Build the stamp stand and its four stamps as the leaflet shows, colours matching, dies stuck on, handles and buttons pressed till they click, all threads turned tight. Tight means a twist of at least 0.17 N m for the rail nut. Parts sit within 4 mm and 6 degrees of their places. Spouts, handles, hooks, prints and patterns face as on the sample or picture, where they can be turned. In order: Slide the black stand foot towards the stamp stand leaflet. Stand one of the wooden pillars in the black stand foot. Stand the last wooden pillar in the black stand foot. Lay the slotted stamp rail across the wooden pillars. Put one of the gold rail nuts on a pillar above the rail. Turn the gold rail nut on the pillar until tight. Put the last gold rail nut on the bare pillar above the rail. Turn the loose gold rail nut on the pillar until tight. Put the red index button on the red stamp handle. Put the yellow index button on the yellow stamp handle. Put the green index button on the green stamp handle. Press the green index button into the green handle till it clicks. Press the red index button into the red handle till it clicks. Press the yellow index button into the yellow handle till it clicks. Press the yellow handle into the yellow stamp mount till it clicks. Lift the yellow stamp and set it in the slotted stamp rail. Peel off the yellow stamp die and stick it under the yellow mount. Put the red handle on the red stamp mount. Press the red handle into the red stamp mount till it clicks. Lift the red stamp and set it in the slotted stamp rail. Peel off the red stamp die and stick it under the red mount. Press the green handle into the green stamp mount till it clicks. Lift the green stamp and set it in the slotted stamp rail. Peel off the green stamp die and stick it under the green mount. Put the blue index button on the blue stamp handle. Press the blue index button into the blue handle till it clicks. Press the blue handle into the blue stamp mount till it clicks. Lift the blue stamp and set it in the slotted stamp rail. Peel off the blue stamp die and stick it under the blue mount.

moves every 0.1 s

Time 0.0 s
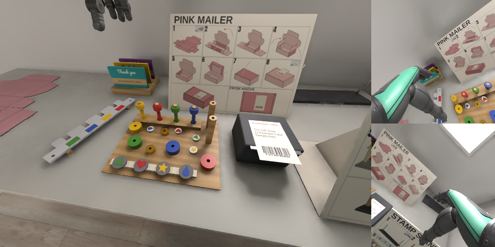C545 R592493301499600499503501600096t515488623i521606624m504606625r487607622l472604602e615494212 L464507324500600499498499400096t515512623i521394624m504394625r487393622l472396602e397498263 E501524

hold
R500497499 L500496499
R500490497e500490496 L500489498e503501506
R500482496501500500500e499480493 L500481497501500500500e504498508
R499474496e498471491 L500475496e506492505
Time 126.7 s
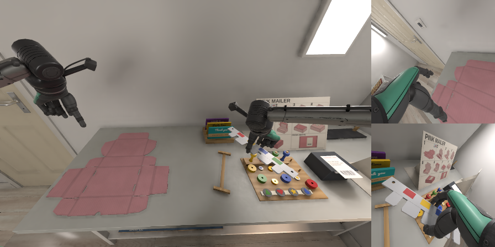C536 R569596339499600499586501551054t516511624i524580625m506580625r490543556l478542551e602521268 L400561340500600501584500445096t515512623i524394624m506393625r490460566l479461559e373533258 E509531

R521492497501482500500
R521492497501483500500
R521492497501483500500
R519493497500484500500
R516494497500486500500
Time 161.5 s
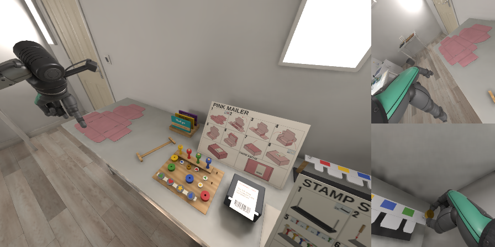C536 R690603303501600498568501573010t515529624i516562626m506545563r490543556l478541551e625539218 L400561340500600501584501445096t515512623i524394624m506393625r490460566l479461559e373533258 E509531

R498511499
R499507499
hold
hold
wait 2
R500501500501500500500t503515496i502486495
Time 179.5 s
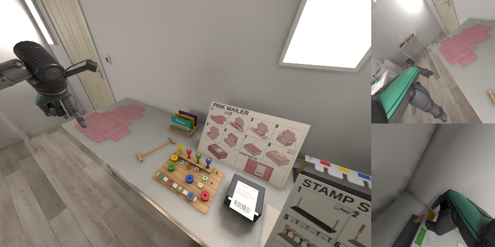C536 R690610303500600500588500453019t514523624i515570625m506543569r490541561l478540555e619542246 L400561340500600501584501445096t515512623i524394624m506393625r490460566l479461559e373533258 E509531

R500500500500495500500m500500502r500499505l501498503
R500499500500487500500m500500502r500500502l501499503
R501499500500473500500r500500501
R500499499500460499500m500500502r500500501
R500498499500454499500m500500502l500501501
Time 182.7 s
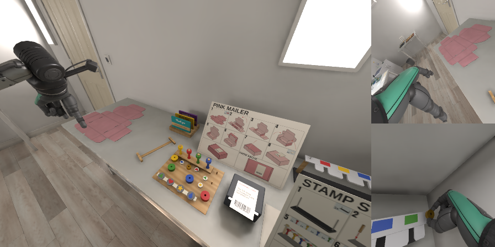C536 R690610303500600500596500528009t514529624i515562625m507544566r490541559l479540553e625540222 L400561340500600501584501445096t515512623i524394624m506393625r490460566l479461559e373533258 E509531

R501500501500548500500
R501501501499549500500m500500497r500501498l500501498
R500501501499543500500
R500501501499534501500t506518495i501487496m500501498r500501499l500501499
R500501500500522501500
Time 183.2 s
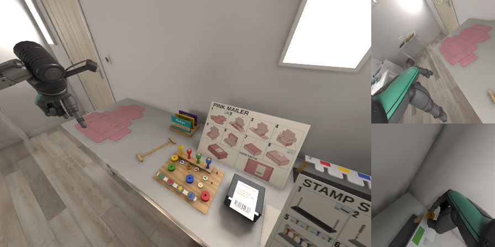C536 R690609303500600500590500457009t512528624i516561625m507545563r490542556l478542551e621542243 L400561340500600501584501445096t515512623i524394624m506393625r490460566l479461559e373533258 E509531

R500501500500510500500
Rt508518495r499501500
hold
hold
Rt503509498i501493498
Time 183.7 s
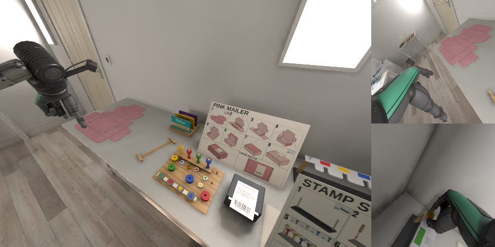C536 R690609303501600500588499452010t514528624i516561625m507545562r490543556l478542551e619542246 L400561340500600501584501445096t515512623i524394624m506393625r490460566l479461559e373533258 E509531

Rt499500500i501500500r501500500
Rt499499500i500501500
Rt500499500i500502500
Rt500499500i499502500
Rt500498500i499503500
R500500500t501495500i499506500m500499504r500498503l500499503
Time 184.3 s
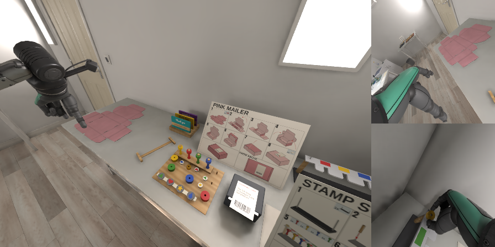C536 R690610303500600500588500453015t512525625i515564625m507545562r491543556l478542551e619542246 L400561340500600501584501445096t515512623i524394624m506393625r490460566l479461559e373533258 E509531

Rt502496500i500506500r500497504
Rt502499500m500499508r499498506l501498506
Rl500499503
R500500500500497500500t501502500m499500506l500500503
R500500500500490500500m499499503r500500502l500500502e506494490
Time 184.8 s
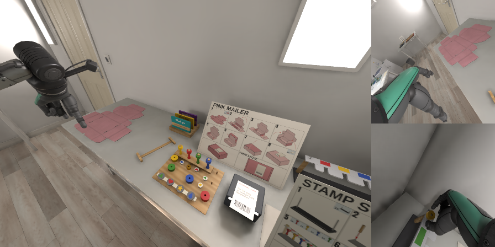C536 R690610303500600500589500454019t514522625i515570625m507544571r490540563l478540556e619542245 L400561340500600501584501445096t515512623i524394624m506393625r490460566l479461559e373533258 E509531

R501499500500479500500m500500502r500500502
R500499500500465500500m500500502r500500502
R500499499500456500500r500500502l501500501
R499498499501453500500
R499498500501453500500
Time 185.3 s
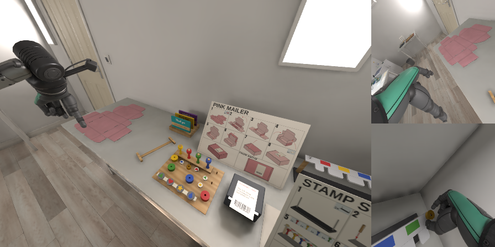C536 R690610303500600499599500514018t515524625i515570625m506543574r490540566l479540559e624540227 L400561340500600501584501445096t515512623i524394624m506393625r490460566l479461559e373533258 E509531

R499499500501453500500l500499501
R500499500501458499500
R502499499501467499500
R502499500501477500500
hold
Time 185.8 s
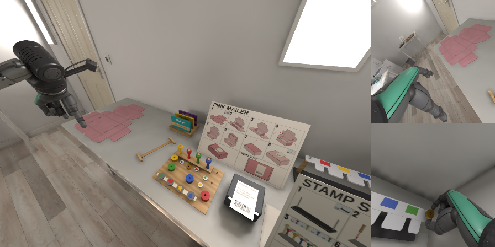C536 R690610303500600500569500572018t515524625i515570625m506543574r490540566l478539560e625540219 L400561340500600501584501445096t515512623i524394624m506393625r490460566l479461559e373533258 E509531

R500499500500497500500
hold
Rt500506500i500495500
hold
Rt500506500i500495500
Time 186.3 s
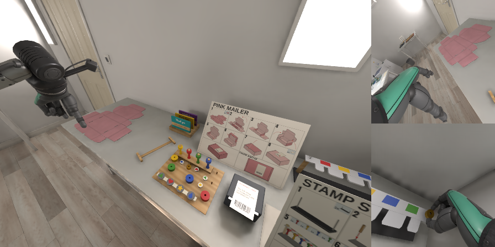C536 R690610303500600500567500574011t515528625i515566626m506543574r490540566l478539560e625540219 L400561340500600501584501445096t515512623i524394624m506393625r490460566l479461559e373533258 E509531

Rt500505500i500495500
Rt500500499i500495500
Rt500503499i500497499
Rt501508498i501493498m500500498r500500499l500500499
Rt502514496i502488496m500500497r500500497l501500497
R499499500500503500500t502516496i502487496m500500497
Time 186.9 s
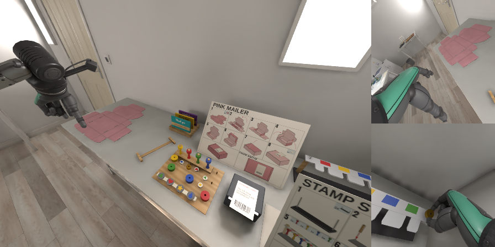C536 R690610302500600500568500573008t515530624i515563625m506543572r490540564l479539558e625540219 L400561340500600501584501445096t515512623i524394624m506393625r490460566l479461559e373533258 E509531

R499499501500509500500i502486496m500500497r500500497l501501497
R499500501500518500500m500500497r500500497l501501497
R499500501500529500500t502516495i502485495m500500497
R500500501500538500500t503516495m500500497r500500497l500500498
R500500502500545500500m500500497l500500498e498498524
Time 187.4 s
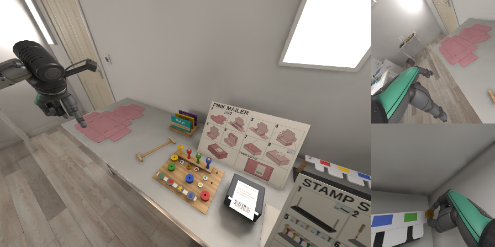C536 R690610302500600500594500535007t512531624i515562625m506544568r490540560l479540554e625540221 L400561340500600501584501445096t515512623i524394624m506393625r490460566l479461559e373533258 E509531

R500500502500548500500t505516495m500500497r500501497l500500498
R501500502500548500500
R501501501499546500500i502487496m500500497l500501499
R501501501499538500500
R501501502499528500500t508517495i502489496m500501498r500501499l500501499e486503539
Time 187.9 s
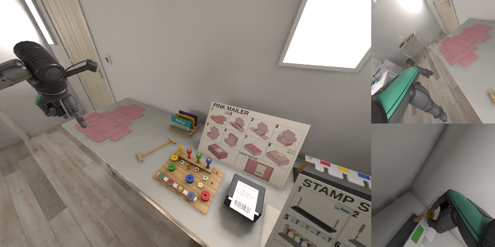C536 R690610302500600500592500460008t511530624i515561625m506544563r490541557l478541552e621541241 L400561340500600501584501445096t515512623i524394624m506393625r490460566l479461559e373533258 E509531

R501501501500515500500
hold
R502501501r499501499l500501499
hold
Rt506512497i501492498r500501500
Rt502504499i500498499r501500500l500499500
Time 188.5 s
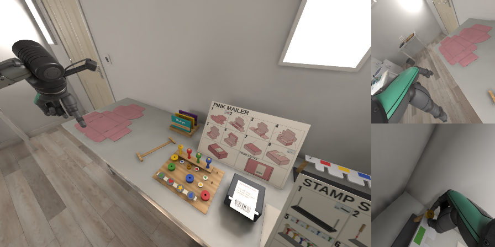C536 R690609303500600500588500453008t512530624i515562625m506545563r490542556l478542551e619541246 L400561340500600501584501445096t515512623i524394624m506393625r490460566l479461559e373533258 E509531

Rt500499500i500501500l500499501
Rt500499500i500501500
Rt501498500i500502500
Rt501498500i500502500r500499500
Rt503496500i500505500m500500502r500499502l501500501
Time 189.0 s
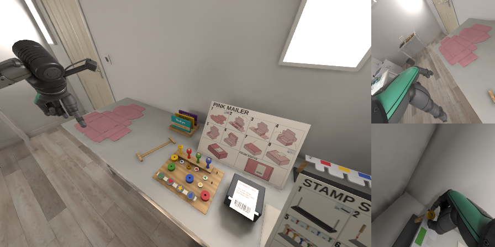C536 R690609303500600500588500453014t510526624i515565625m506545563r491542556l478541551e619541246 L400561340500600501584501445096t515512623i524394624m506393625r490460566l479461559e373533258 E509531

Rt504496500m500499506r499499504l500500503
Rt504498500m500498507l501499503
Ri500502500m500499507r500499506l501497504
R500500500500499500500t501501500m500500502l501498503
R500499500500493500500m500500502r500500504l501499503
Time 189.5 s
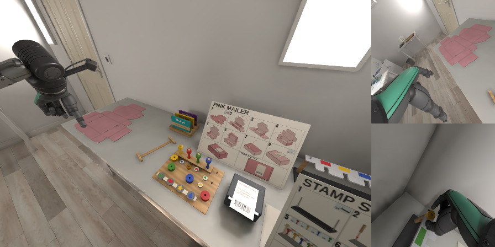C536 R690609303500600500588500453018t515523624i515570625m506543571r490540563l479539556e619541246 L400561340500600501584501445096t515512623i524394624m506393625r490460566l479461559e373533258 E509531

R500499500500484500500m500500502r500500502
R500499499500470500500r500500502l500500502
R500499499500459499500m500501502
R500499499501454499500
R500498500501452500500
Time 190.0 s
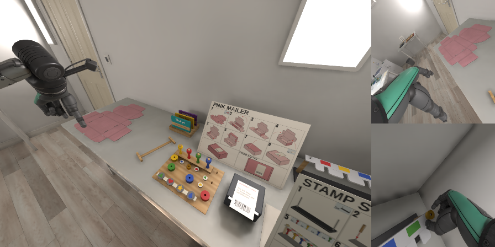C536 R690609303500600500600500507018t515524624i515570625m507543574r490540566l479538559e624540228 L400561340500600501584501445096t515512623i524394624m506393625r490460566l479461559e373533258 E509531

R500499500500453500500
R500499500500455500500
R500499500501463499500
R501499500501473499500
R501500499501485500500
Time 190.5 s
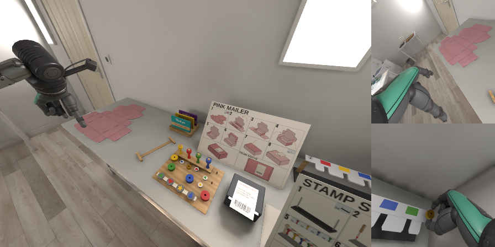C536 R690609303501600499571500570018t515524624i515570625m507544574r490540566l479538559e625540219 L400561340500600501584501445096t515512623i524394624m506393625r490460566l479461559e373533258 E509531

hold
hold
Rt500502500i500499500
Rt500505500i500497500
hold
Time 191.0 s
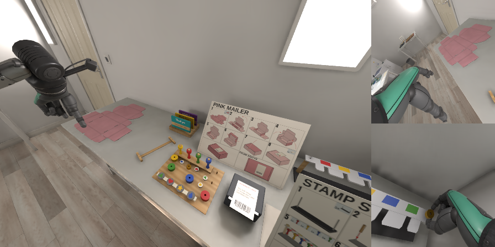C536 R690609302500600500567500574014t515527624i515569625m507544574r490540566l479538559e625540219 L400561340500600501584501445096t515512623i524394624m506393625r490460566l479461559e373533258 E509531

Rt500504500i500497500
Rt500504500i500497500
Rt500499500i500497500
Ri500497500
Ri500497500
Ri500496500
Ri499500500
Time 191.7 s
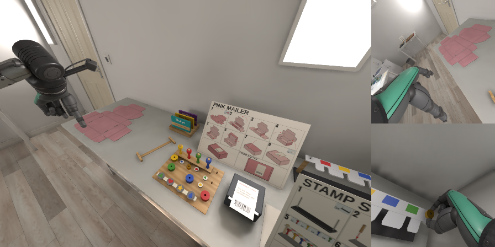C536 R690609303500600500568500574012t515527624i515564625m507544574r490540566l479539559e625540219 L400561340500600501584501445096t515512623i524394624m506393625r490460566l479461559e373533258 E509531

Rt500507499i500496499r500500499l500501500
Rt501513497i501490497m500500497r500500497l500501498
R500499500500501500500t501516495i502486495l501500497
R500499500500506500500t501514496m500500497r500500497l501501497
R500500500500514500500t501515496i502485495m500500497r500500497l501501498
R499500500500525501500t502515496m500500497r500500497l500500498
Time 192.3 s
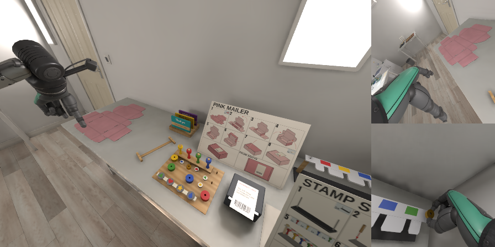C536 R690610302500600500577500564008t514530624i515562625m507544569r491540561l479540555e625540219 L400561340500600501584501445096t515512623i524394624m506393625r490460566l479461559e373533258 E509531

R499500500500535501500i502486496m500500497r500500497l500500498
R500500501500542500500m500500497r500500497l500500498e500497521
R501500501499546500500
R501500501499548500500m500500497r499501498l500501498
R501501501499548500500
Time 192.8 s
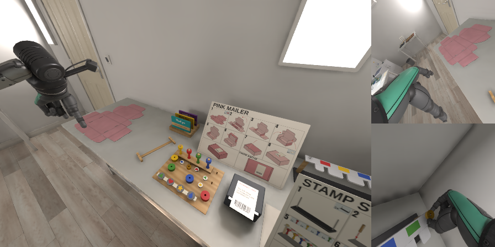C536 R690609303500600500600500491009t513529624i515561625m507544565r490540558l479541552e624540230 L400561340500600501584501445096t515512623i524394624m506393625r490460566l479461559e373533258 E509531

R501501500499542500500
R500502500499532500500t506517495i502489496m500501498r500501499l500501499
R500502500500519500500
R501501500500508500500
R501501500t508517495r500502499
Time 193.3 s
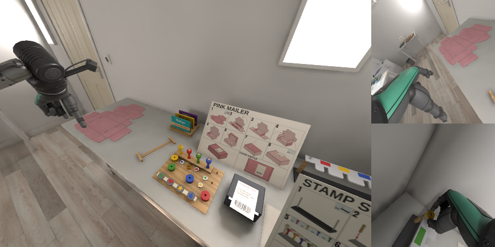C536 R690609303501600500588499453009t512529624i516561625m507545563r490541557l478542551e619542246 L400561340500600501584501445096t515512623i524394624m506393625r490460566l479461559e373533258 E509531

hold
Rt507515496i501490497
Rt502507499i500495499r500499500
Rt499500500i501500500
Rt499499500i500501500
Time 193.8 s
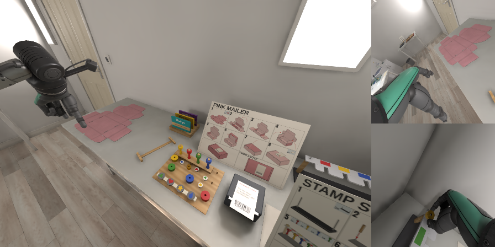C536 R690609303501600500588499453011t512527624i516562625m507545563r490542556l478542551e619542246 L400561340500600501584501445096t515512623i524394624m506393625r490460566l479461559e373533258 E509531

R501502500500500501500t500499500i500502500
Rt501498500i500502500
R500500500t500497500i500504500
Rt501496500
Rm500500501r500500501l500500501
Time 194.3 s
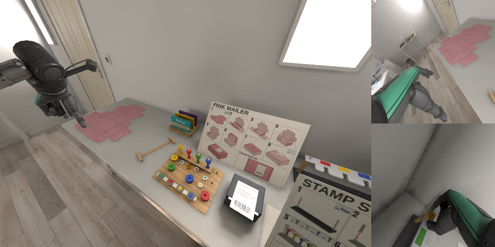C536 R690610303500600500588500452018t512523624i516567625m507545563r490542556l478542551e619542246 L400561340500600501584501445096t515512623i524394624m506393625r490460566l479461559e373533258 E509531

Rt502499500i500502500m500499505r500499502l500498504
Rt502501500i500503500m500499506r500499506l500499503
R500500500500495500500t502501500m499500506r500499504l501498505
R500499500500489500500m499500506l500500503
R501499499500476500500r500500502l500500502
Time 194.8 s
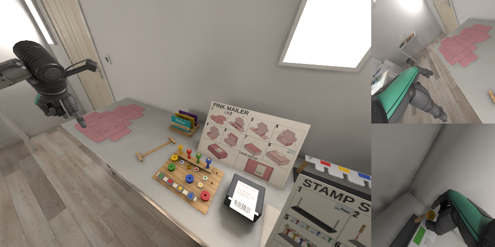C536 R690610303500600500593500463019t514523624i516570625m506544572r490540561l478540557e620542243 L400561340500600501584501445096t515512623i524394624m506393625r490460566l479461559e373533258 E509531

R500499500500463500500r500499503l500500502e512492457
R500499499500455499500i499500500m500500502
R499499499501452499500r500500502
R499499500501452500500r500500502l501500501
R500499500501454500500
